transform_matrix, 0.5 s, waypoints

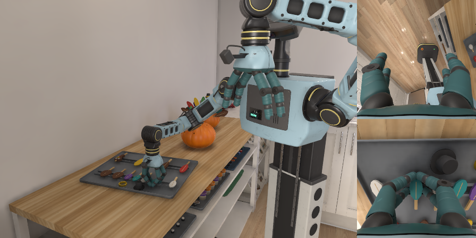R 431 -321 20, 0 0 -100, 62 -79 0, 0, tips 19 -6 130, 19 6 130, -19 19 131, -19 -21 131. L 449 239 457, 0 0 -100, 0 -100 0, 112, tips 19 66 131, 19 -66 131, -19 -66 131, -19 66 131. Base. Camera 907 668 587, -51 -82 -25, -85 53 -1
right matrix: 0.788 0.616 0.002 0.431 0.616 -0.788 0.000 -0.321 0.002 0.001 -1.000 0.020; gripper: 0.000; thumb: 0.019 -0.006 0.130; index: 0.019 0.006 0.130; middle: -0.019 0.019 0.131; ring: -0.019 -0.021 0.131
left matrix: 1.000 0.001 -0.002 0.449 0.001 -1.000 -0.001 0.239 -0.002 0.001 -1.000 0.457; gripper: 0.112; thumb: 0.019 0.066 0.131; index: 0.019 -0.066 0.131; middle: -0.019 -0.066 0.131; ring: -0.019 0.066 0.131
base: 0.000 0.000 0.000

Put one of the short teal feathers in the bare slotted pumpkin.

right matrix: 0.788 0.616 0.002 0.431 0.616 -0.788 0.000 -0.321 0.002 0.001 -1.000 0.032; thumb: 0.019 0.008 0.123; index: 0.019 -0.015 0.118; middle: -0.019 -0.006 0.119; ring: -0.019 0.004 0.120
left matrix: 1.000 0.001 -0.001 0.449 0.001 -1.000 -0.001 0.239 -0.001 0.001 -1.000 0.457
